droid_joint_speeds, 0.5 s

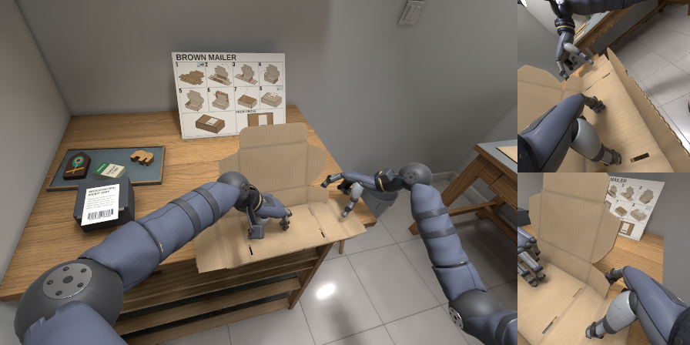R joints 31 20 -4 88 51 -81 6, 613 -203 872, -8 48 -87, 98 21 2, 88, tips 15 -4 125, 23 99 125, 6 99 126, -10 40 66, -22 39 60. L joints 83 25 -101 76 113 -45 -45, 573 19 846, 1 0 -100, -12 99 0, 86, tips 15 3 125, 24 -98 126, 6 -97 124, -9 -41 64, -22 -40 58. Torso joints 659. Base. Camera 236 213 1437, 66 -28 -70, -28 -95 11

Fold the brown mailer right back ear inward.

[-0.31, -0.12, -0.16, 0.72, -0.61, 0.03, 0.46, 0.08, 0.000, 0.000, 0.000, 0.000, 0.000, 0.000, 0.000, 0.000, 0.000, 0.000, 0.000, 0.000, 0.000, 0.000, 0.000, 0.00, 0.00, 0.00, 0.00, 0.00, 0.00, 0.00, 0.10, 0.000, 0.000, 0.000, 0.000, 0.000, 0.000, 0.000, 0.000, 0.000, 0.000, 0.000, 0.000, 0.000, 0.000, 0.000, -0.002, 0.000, 0.000, 0.000]
